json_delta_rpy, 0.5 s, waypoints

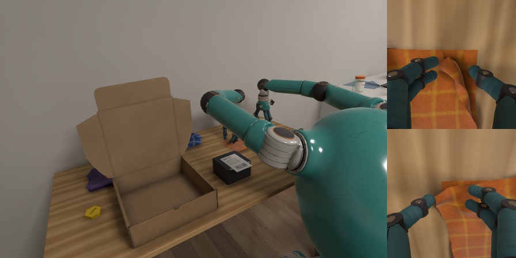R 684 -107 832, 2 0 -100, -98 -19 -2, 45, tips 0 -33 146, 12 32 147, -12 28 147. L 585 161 828, -5 26 -97, 99 17 -1, 44, tips 0 34 146, 12 -26 147, -12 -29 147. Base. Camera -398 628 1362, 89 -25 -39, -30 -95 -9

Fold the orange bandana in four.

{"right": {"position": {"x": 37.4, "y": 7.2, "z": 5.1}, "rotation": {"roll": 1.3, "pitch": -6.8, "yaw": 0.0}, "grip": 0.48, "thumb": {"thumb_x": 0.0, "thumb_y": -7.0, "thumb_z": -1.0}, "index": {"index_x": 0.0, "index_y": 7.0, "index_z": -1.0}, "middle": {"middle_x": 0.0, "middle_y": 10.1, "middle_z": -0.4}}, "left": {"position": {"x": 36.5, "y": 6.4, "z": 3.7}, "rotation": {"roll": 0.3, "pitch": -1.7, "yaw": 0.1}, "grip": 0.48, "thumb": {"thumb_x": 0.0, "thumb_y": 6.0, "thumb_z": 0.0}, "index": {"index_x": 0.0, "index_y": -12.2, "index_z": 0.5}, "middle": {"middle_x": 0.0, "middle_y": -9.2, "middle_z": 0.1}}}
